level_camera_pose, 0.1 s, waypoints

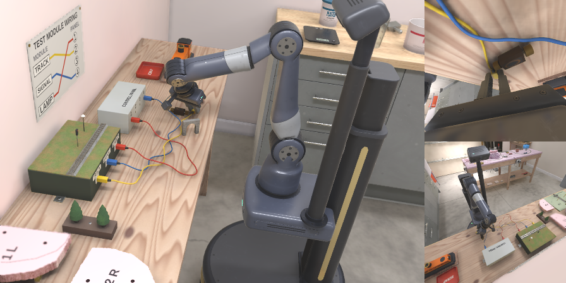R 10 752 1369, 28 82 50, -88 0 48, 15. Base. Camera 771, 5 54 84, 100 -10 0
R503688592528582550412500548015 B500500500

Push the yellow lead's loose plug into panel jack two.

R503687592528582550412500548000
